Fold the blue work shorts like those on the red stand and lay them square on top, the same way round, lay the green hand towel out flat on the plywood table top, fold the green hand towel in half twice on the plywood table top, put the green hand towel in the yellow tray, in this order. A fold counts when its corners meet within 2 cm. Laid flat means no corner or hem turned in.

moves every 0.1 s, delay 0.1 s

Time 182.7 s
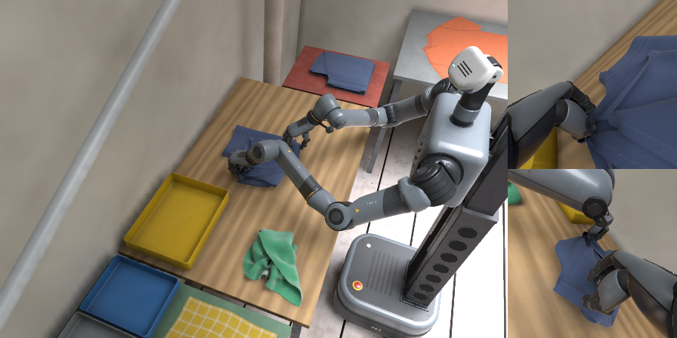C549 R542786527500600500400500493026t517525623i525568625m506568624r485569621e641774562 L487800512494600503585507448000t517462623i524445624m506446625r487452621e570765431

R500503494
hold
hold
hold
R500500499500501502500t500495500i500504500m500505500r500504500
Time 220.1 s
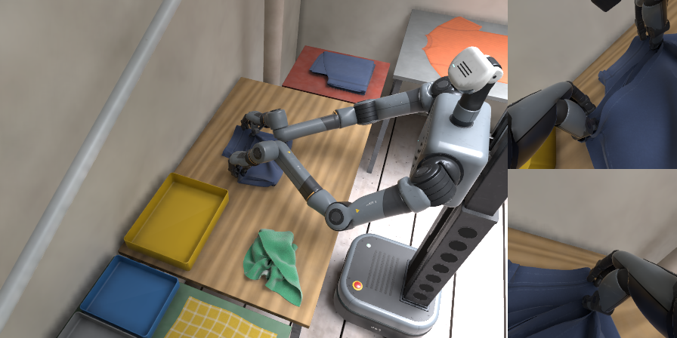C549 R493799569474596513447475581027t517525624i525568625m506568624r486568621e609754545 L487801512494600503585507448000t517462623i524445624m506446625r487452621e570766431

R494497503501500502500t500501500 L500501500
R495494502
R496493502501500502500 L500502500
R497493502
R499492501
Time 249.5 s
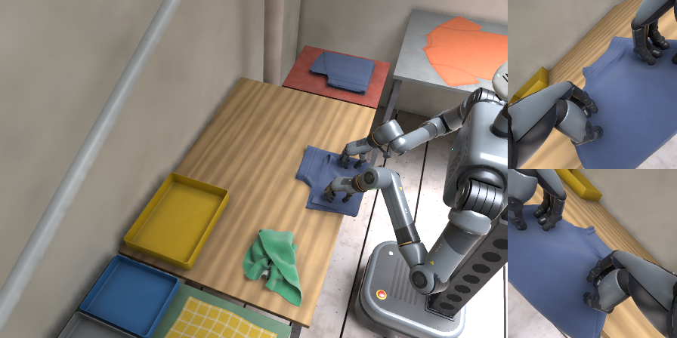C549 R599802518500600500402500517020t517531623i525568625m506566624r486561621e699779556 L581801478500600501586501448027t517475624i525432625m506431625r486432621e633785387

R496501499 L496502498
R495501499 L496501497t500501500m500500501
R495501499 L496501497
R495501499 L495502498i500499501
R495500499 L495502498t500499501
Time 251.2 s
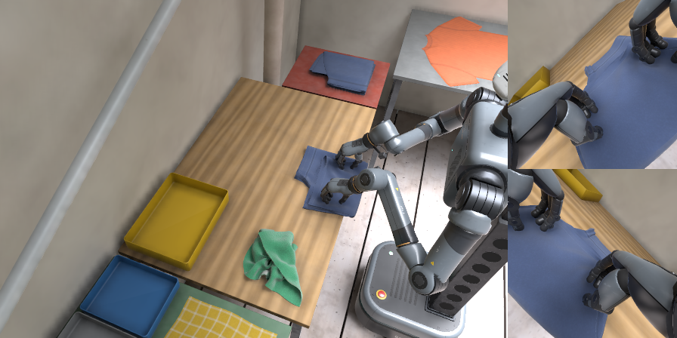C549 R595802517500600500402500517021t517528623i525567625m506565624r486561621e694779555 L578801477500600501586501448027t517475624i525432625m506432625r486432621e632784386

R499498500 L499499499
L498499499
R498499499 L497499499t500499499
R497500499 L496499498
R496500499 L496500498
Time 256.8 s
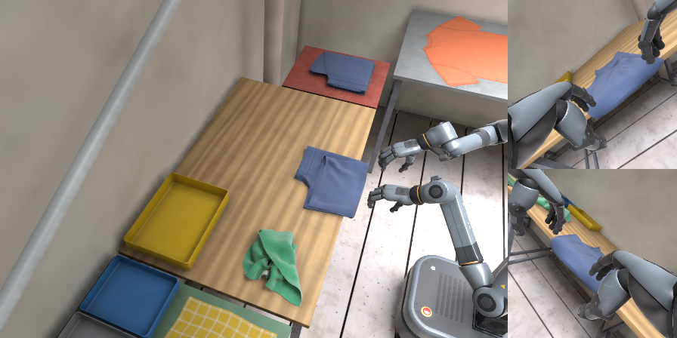C549 R633789502476597495403476503060t517508623i527585625m506585624r484585621e746777538 L615788460479597510588524458060t516492624i527415625m506415625r484415621e676785368

R492511506498502512500 L493511504506499511500
R492511506498502513500 L493512504506500511500
R492511506498502513500 L493512504506500512500
R493511506498502513500 L494512505506500512500
R493512506498502513500 L494512506506500512500
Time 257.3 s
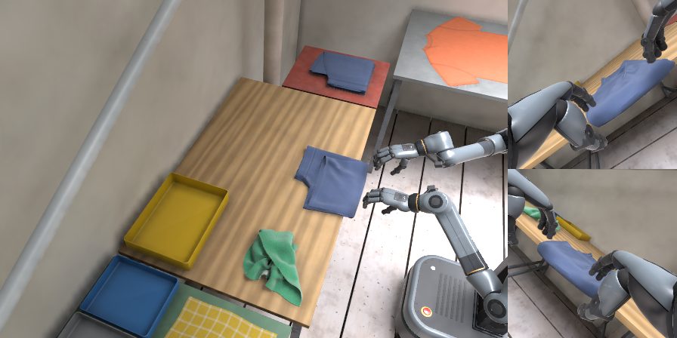C549 R628794505455589493411456508060t517508623i527585625m506585624r484585621e756781530 L611794463460590520582544463060t516492624i527415625m506415625r484415621e683785364

R494512507499502513500 L494512506506500511500
R494512507499502513500 L493511505506500511500
R494511505499501512500 L494510505505500511500
R495510505499501511500 L495510504505500510500
R497508505499501509500 L496508504504500507500
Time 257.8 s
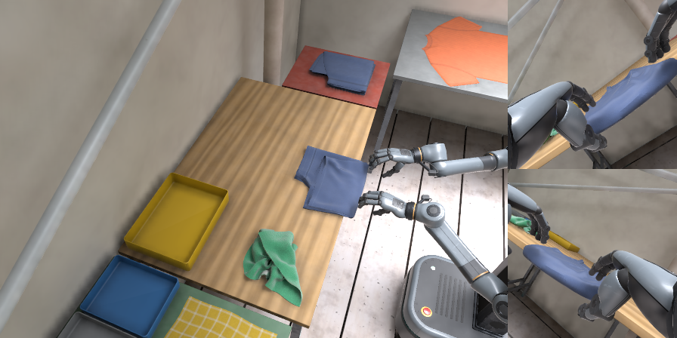C549 R624799508435576493424436511060t517508623i527585625m506585624r484585621e761787515 L607799466443577529570564469060t516492624i527415625m506415625r484415621e690787365

R498506503499501506500 L497505503503500505500
L498502502
L499501500
R500500500
hold
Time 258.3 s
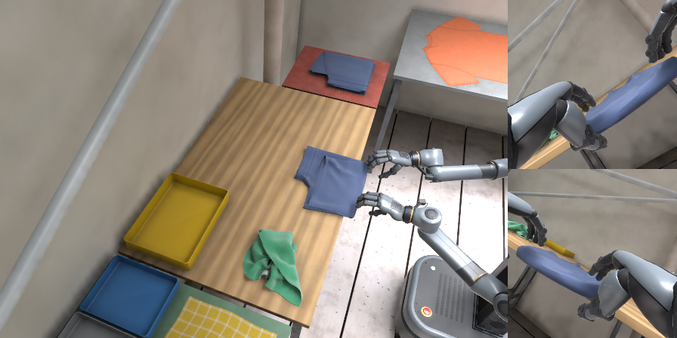C549 R623802510429570493430430513060t517508623i527585625m506585624r484585621e761789506 L606802468437571532565571472060t516492624i527415625m506415625r484415621e692787366

Rt500498500i500502500m500502500r500502500 Lt501503500i500496500m500496500r500496500
R499501500500500501500t500492500i501508500m500508500r499508500 L499500500500500501500t501509500i501490500m500491500r499491500
R498502500500501503500t500489500i501511500m500511500r499511500 L499501501501501502500t500511500i501489500m500489500r499489500
R497502500501501504500 L497502501501501504500
R496503500501501504500 L496503501502500505500
R495504501500502505500 L495503501502501505500
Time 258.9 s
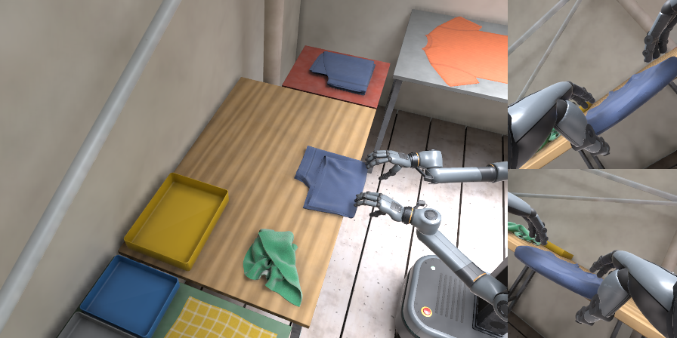C549 R622802510426567494433427513080t517499623i528595625m506595624r483596621e761790502 L605802468435568533563573472082t516503624i528404625m506404625r483404621e691787365

R494504501500502506500 L494503502502501505500
R493504501501502507500 L492504502502501506500
R492504501500501506500 L492504503503501506500
R491504502500501505500 L491504503503501505500
R490503503500501505500 L490503503502501504500
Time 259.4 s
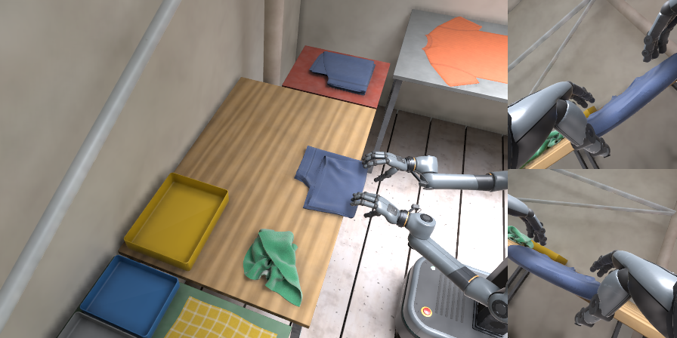C549 R618804510419559497442420514083t517497623i528596625m506596624r483597621e756792491 L601804469429560537554580475084t516504624i528404625m506403625r483403621e686786365

R490504503500501504500 L489503504501501504500
R489504503500501503500 L489503504501500503500
R488503505501500503500 L489503504501500502500
R488502505501500503500 L489502505501500502500
R488501505 L488501505
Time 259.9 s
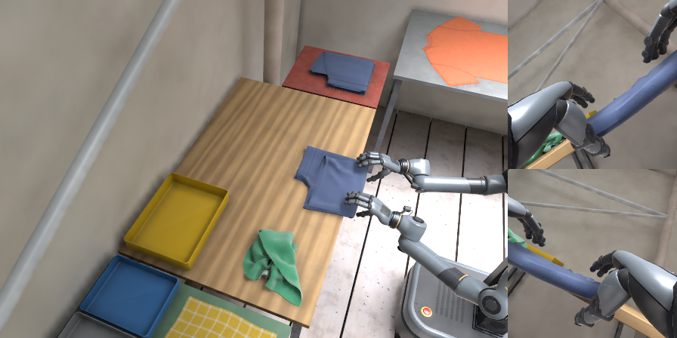C549 R612806512415552498448416514083t517497623i528596625m506596624r483597621e748792487 L595806472425554539549584477084t516504624i528404625m506403625r483403621e679785367

R489500505 L488500505
R489499504 L489500504
R490500504 L491500504
R493500503 L493499503
R495500503 L495499502
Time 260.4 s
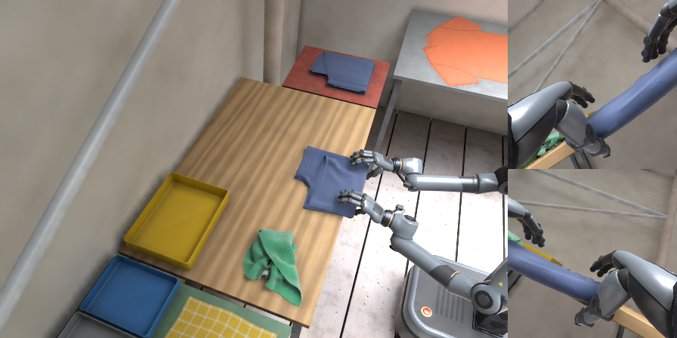C549 R606806515414551498449415514083t517497623i528596625m506596624r483597621e742792489 L589806474425553539548585477084t516504624i528404625m506403625r483403621e674785371

L497500501
hold
hold
hold
R501497499t500507500i499494500m500494500r501494500 L501498500501500500500t500496500i500504500m500505500r501506500
R502495499499500500500t500512500i499488500m500489500r501488500 L502496499t500491500i499510500m500510500r501511500
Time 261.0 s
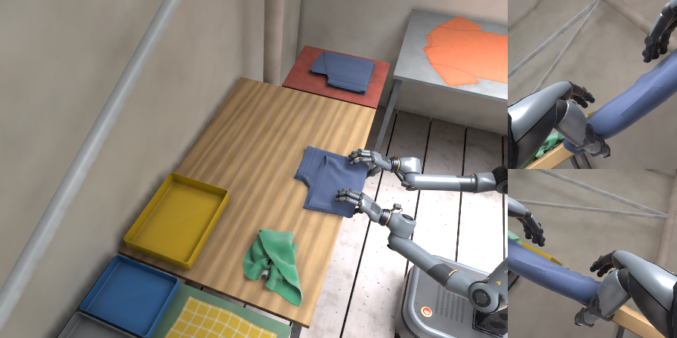C549 R605806516414551499449415514083t517497623i528596625m506596624r483597621e741792490 L588806475425553539548585477084t516504624i528404625m506403625r483403621e673785372

R502495500t500513500i499488500m500488500r501488500 L503495499t500490500i499510500m500511500r501512500
R502496500t500512500i499488500m500488500r501488500 L502496499t500491500i499510500m500512500r501512500
R502497499t500511500i499488500m500488500r501488500 L501496499t500491500i499510500m500512500r501512500
R501497499t500502500i500498500m500499500r501494500 L501496499t500491500i499510500m500511500r501510500
R501496500t501515498i499492499m500497499r500495500 L502497499t500491499i500505499m500506499r500505500
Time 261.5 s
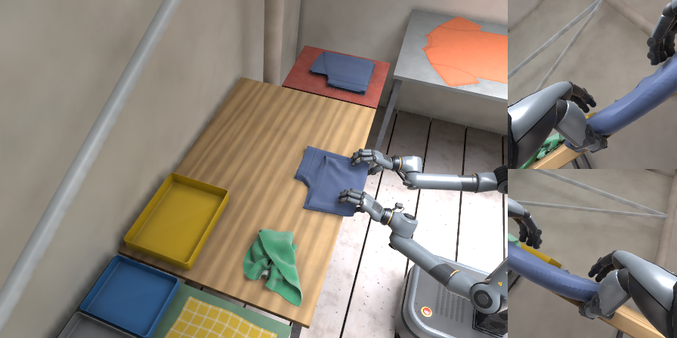C549 R606804515414551498449415514048t517514624i526578625m506579625r485579621e742792490 L589804474425553540548585478057t517492624i527418625m506419625r484420621e674785371

R502496500t500501500i500497500m500496500r500497500 L502497500t500491499i500505499m500504499r500503500
R502496500t500503500m500495500 L502496500t500498499i500505499m500503499r501506500
R501496499m500496501 L502496500t501487498i499512499m500507499r501507500
R501496499t500508499i500496499m500499500r500496500 L501497499t500497500i500501500m500500501r500499500
R502497500t500501500i500499500m500499500r500499500 L501497499t501490499i500503500m500502500r500501500
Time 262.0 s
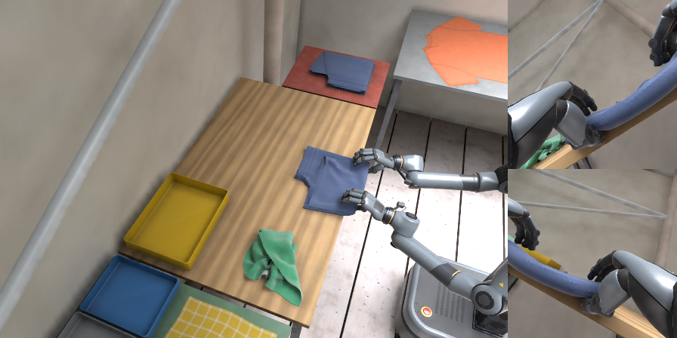C549 R606802515414551498449415514038t517519623i526574625m506574624r485574621e743792490 L590802474425553540548585478036t517481623i526429624m506429624r485430621e676785370

R502497500t500504500i500497500m500498500r500496500 L502497499t500503501i500495501m500497501r500496500
R502496500t501508498i500495499m500496499r500495500 L502496500m500498500
R502496500t501508499i500495499 L502496500t499506501
R501497500t500504500i500497500r500496500 L502497499
R501498499t500499501i500500501
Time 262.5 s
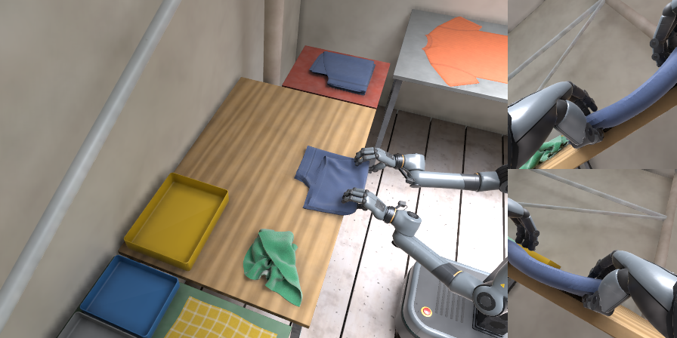C549 R607800515414551498449415514024t518528622i525567624m506570624r486567621e744792491 L591800474425553540548585478036t517480623i526428625m506427625r485427621e676785370

Rm500499501r500497500 L500499500
Rt500498500m500498501
Ri500499500r500497500 Lt500499500
hold
hold
R499499501t500503500i500498500m500499500 Lt500495500i500504500m500503500r500504500
